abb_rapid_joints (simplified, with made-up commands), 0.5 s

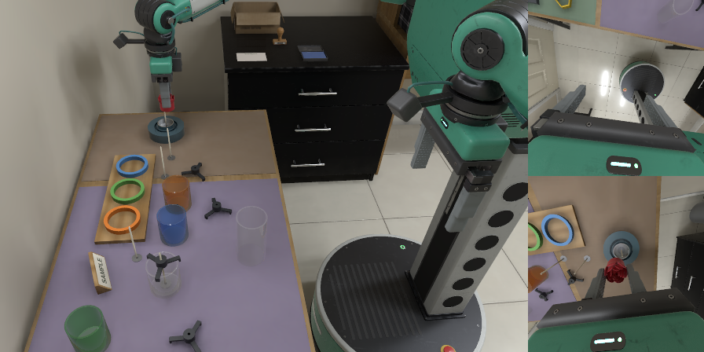R joints 91 26 -99 69 -86 82 -138, 724 -171 973, 0 0 -100, 3 -100 0, 39. L joints 112 91 -80 137 -66 111 -129, 315 397 1166, 0 0 -100, 0 -100 0, 110. Torso joints 666. Camera 601 789 1549, -10 -74 -66, -99 10 4
T_ROB_R: MoveAbsJ [91.0,26.1,-98.6,69.5,-86.4,82.3,-138.4], v10, fine, tool0;
T_ROB_R: g_MoveTo 39.4;
T_ROB_L: MoveAbsJ [112.2,91.0,-80.4,137.3,-65.8,111.2,-129.1], v10, fine, tool0;
T_ROB_L: g_MoveTo 110.0;
Set_torso [666.5];

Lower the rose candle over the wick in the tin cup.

T_ROB_R: MoveAbsJ [90.0,26.4,-98.4,67.0,-87.2,81.5,-139.7], v50, fine, tool0;
T_ROB_R: g_MoveTo 37.5;
